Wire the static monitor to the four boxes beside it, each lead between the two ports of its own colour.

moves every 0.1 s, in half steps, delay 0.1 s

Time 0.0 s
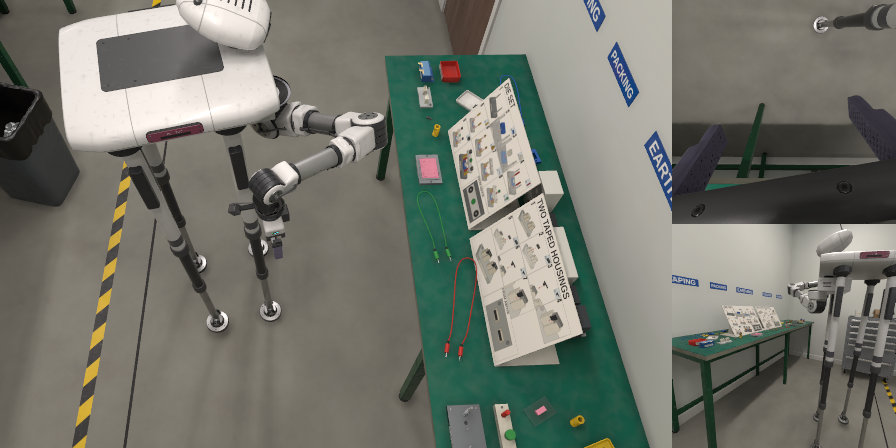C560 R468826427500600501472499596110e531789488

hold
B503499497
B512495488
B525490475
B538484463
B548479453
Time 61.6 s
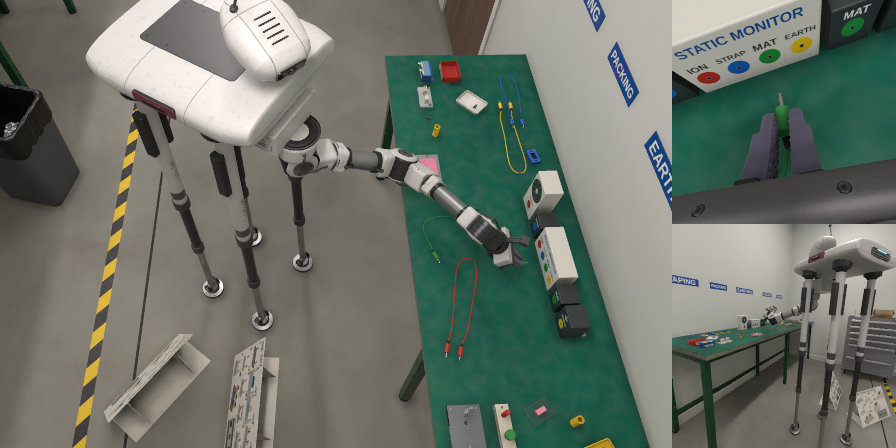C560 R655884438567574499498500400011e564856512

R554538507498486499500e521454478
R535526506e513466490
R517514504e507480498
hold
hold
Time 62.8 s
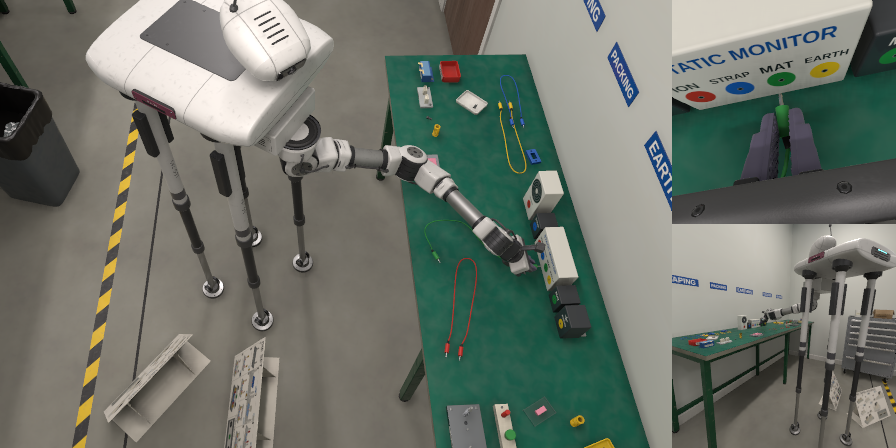C560 R664890438568574503505499400011e568849507

R510506498503500500500
R511504499
R511504499
R511500499
R511500499
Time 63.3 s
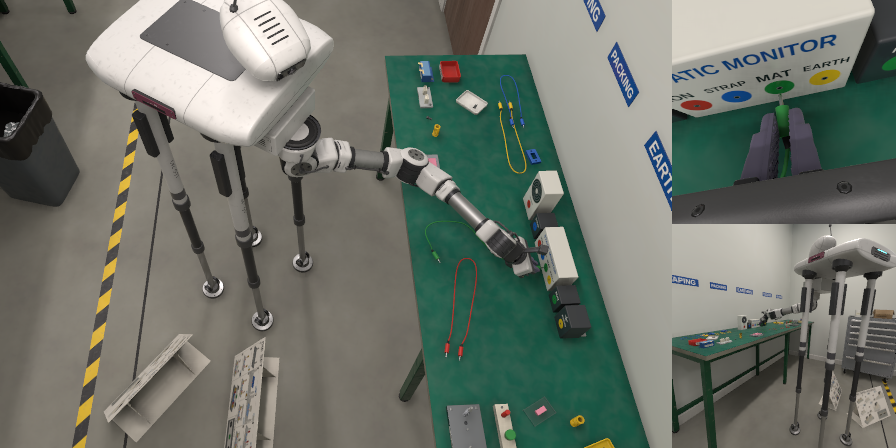C560 R667891438568574504505501400011e568848504

R511500499
R512500502
R514500502
R514500502
R514500502
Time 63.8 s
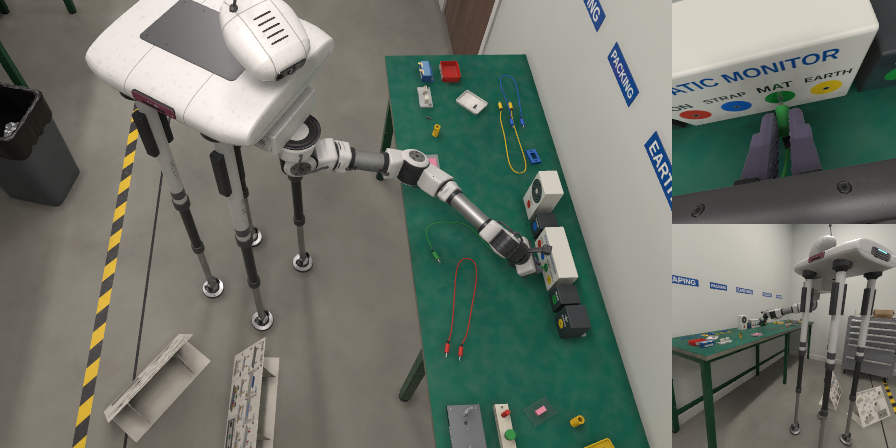C560 R669891438568574504505501400011e569847502

R514500502
R517500501498498499500
R520500501
R520500501
R520500501
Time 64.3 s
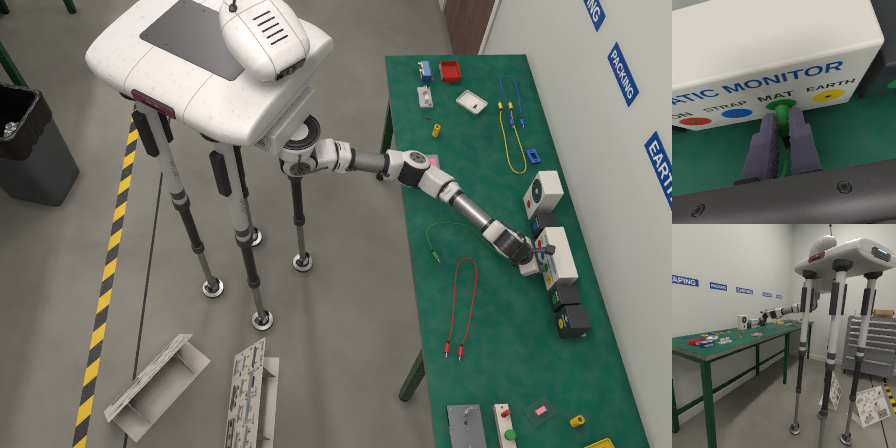C560 R671891438567574505506501400011e569846500

hold
hold
R514500502
R512500502
R507500501
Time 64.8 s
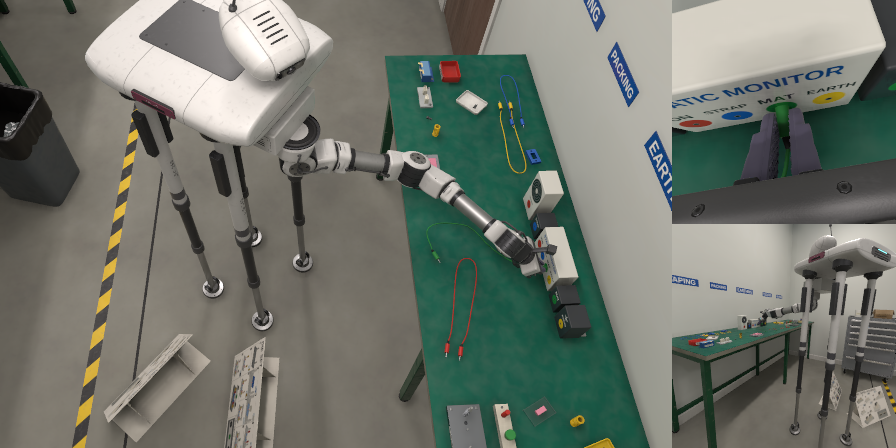C560 R671891438566575505506501400011e569846500

R504500501
R502502501
R499502502
hold
hold
